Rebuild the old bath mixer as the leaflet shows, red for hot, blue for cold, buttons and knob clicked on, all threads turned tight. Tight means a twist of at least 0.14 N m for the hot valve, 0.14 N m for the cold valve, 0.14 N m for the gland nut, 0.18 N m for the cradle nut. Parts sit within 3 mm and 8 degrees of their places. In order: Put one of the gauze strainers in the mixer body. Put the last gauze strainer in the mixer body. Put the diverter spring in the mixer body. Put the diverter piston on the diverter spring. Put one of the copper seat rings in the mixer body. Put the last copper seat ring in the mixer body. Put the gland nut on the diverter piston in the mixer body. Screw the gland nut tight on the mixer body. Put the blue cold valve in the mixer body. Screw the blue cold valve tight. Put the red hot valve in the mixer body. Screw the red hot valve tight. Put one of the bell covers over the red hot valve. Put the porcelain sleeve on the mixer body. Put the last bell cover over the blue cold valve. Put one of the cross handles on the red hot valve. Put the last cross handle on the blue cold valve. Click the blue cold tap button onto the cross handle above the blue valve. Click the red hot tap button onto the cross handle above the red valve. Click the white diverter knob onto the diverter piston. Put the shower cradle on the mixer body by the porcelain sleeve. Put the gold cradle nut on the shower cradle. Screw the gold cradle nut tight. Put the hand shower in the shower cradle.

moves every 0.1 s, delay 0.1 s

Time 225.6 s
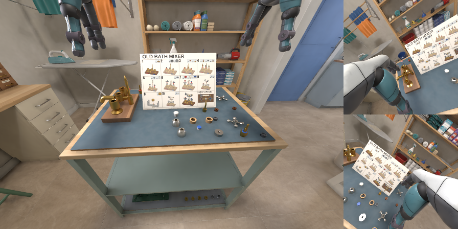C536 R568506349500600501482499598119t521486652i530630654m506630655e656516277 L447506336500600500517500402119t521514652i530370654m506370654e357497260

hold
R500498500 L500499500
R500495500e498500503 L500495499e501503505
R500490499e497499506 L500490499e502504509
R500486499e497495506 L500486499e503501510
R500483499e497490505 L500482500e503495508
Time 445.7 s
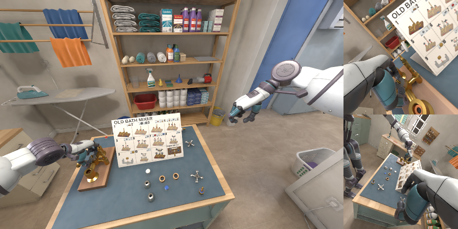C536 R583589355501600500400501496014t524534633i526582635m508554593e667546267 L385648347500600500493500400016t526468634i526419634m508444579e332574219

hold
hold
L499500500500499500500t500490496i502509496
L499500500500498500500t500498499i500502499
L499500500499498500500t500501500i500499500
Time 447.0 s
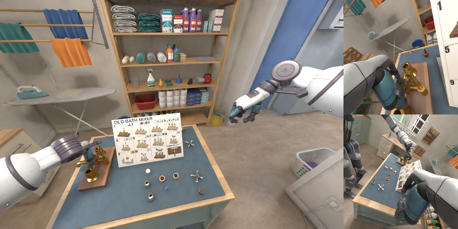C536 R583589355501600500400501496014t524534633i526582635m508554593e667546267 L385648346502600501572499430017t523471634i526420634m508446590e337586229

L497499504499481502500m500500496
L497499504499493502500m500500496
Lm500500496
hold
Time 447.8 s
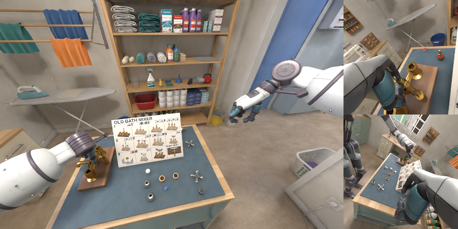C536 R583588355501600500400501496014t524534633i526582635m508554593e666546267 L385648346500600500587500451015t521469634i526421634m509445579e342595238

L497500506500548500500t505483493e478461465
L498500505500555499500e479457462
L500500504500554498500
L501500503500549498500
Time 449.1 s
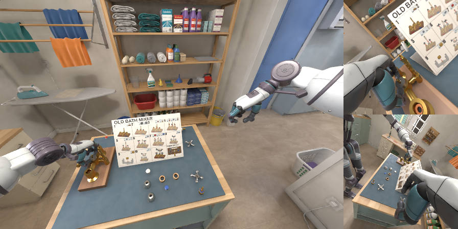C536 R583589355501600500400501496014t524534633i526582635m508554593e667546267 L385648347500600500493500400015t522467634i526419634m509445579e332573219

L502499501500498500500t501500500i501500500
L502499501500498500500t501501500
L502500501500497500500i500499500
L501500501499486500500t501501499
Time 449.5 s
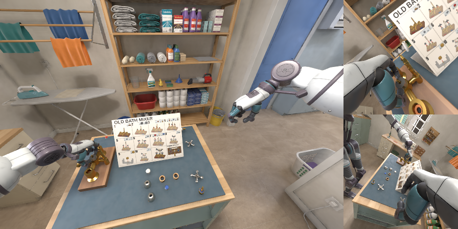C536 R583589355501600500400501496014t524534633i526582635m508554593e667546267 L385648347500600500495500400017t522469634i527417635m509445579e332574220

L500500501499471500500t501502500i500498500
L500500502500458501500t501504499i500496500
L500500502500450501500t503500499i499499501m500501507e512532528
L500500502500446502500i499504501m500501514
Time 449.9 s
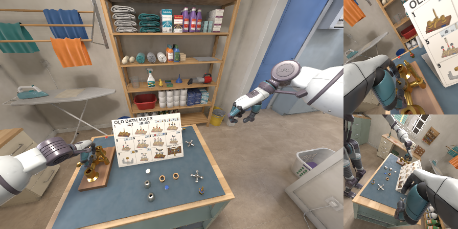C536 R583589355501600500400501496014t524534633i526582635m508554593e667546267 L385648348502600500538499407022t522472634i527415635m509445579e334579223

L499499502499446502500t502499499i499504500
L498498503499459502500t502498499i500502500
L497500503499477502500t501493497i500503498m500499500e513516524
L497500502499491502500t502486495i502508496m500500496
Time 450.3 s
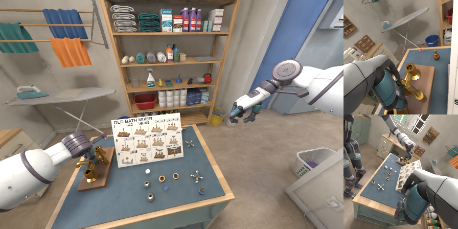C536 R583588354501600500400501496014t524534633i526582635m508554593e666546266 L385648347502600501585499448021t524473635i526418635m509446593e341593235

Lt502480492i503514493
Lt501480492m500500496
Lm500500496
Lm500500496
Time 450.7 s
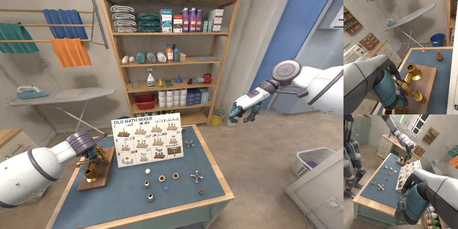C536 R583588355501600500400501496014t524534633i526582635m508554593e666546267 L385648347501600501587500451017t525471634i527421633m509446589e342594238

L495500503499506500500m500500496
L495500503500526500500t501482492m500500496
L496501503500545500500
L496501502500554499500m500500496
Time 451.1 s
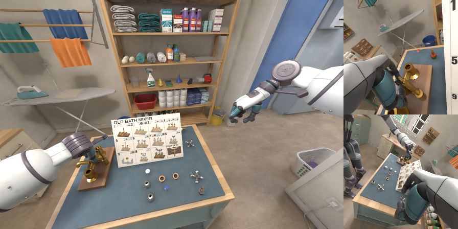C536 R583589355501600500400501496014t524534633i526582635m508554593e666546266 L385648347500600500574500433016t525470635i527420634m509445583e340592235

L497501501500555499500
L497501500501550498500
L497500500501542498500i502513494m500499498e490470481
L497500500501527498500
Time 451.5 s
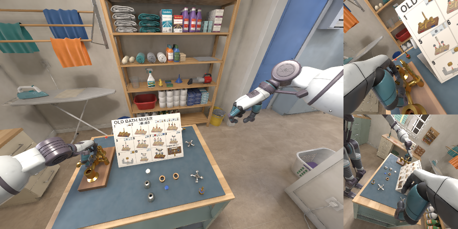C536 R583589355501600500400501496014t524534633i526582635m508554593e667546267 L386648347499600500511500401016t526469634i527419634m509445580e334578222

L497500501500513499500
L497500501500504499500
hold
hold
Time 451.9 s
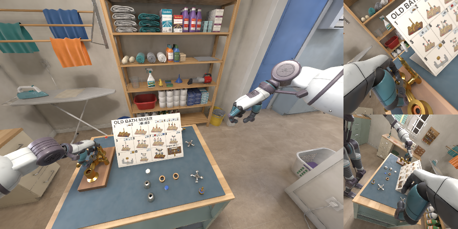C536 R583589355501600500400501496014t524534633i526582635m508554593e666546267 L386648347500600500493500400016t526468634i527419634m509444578e332574220

L496500500t499488496i501510496
L496500500500499500500t500497499i500503499
L496500500500498500500t500501500i500499500
L496500500500495500500
L496501500499482500500t499501500
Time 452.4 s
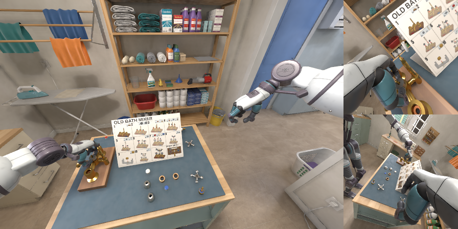C536 R583589355501600500400501496014t524534633i526582635m508554593e666546267 L386648347500600500495500400017t527469635i527418634m509444578e332573220

L497501501499468500500t499501500i500499500
L499500501500456500500t500504500i500497500
L499500501500449501500t498498498i499499501m500501514
L499499501500446502500t498498498i499503501m500501515e518538537
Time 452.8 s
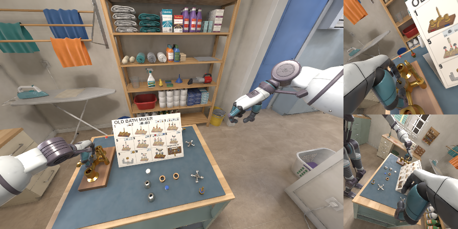C536 R583589355501600500400501496014t524534633i526582635m508554593e667546267 L385648347502600500541499409022t526473635i527416634m509444578e334579223

L499500501499447502500t499498499
L498499502499462502500t500498499i499501500
L498500503499481502500t501492497i500503498m500500499
L497500502499494502500t502484494i502509495m500501496
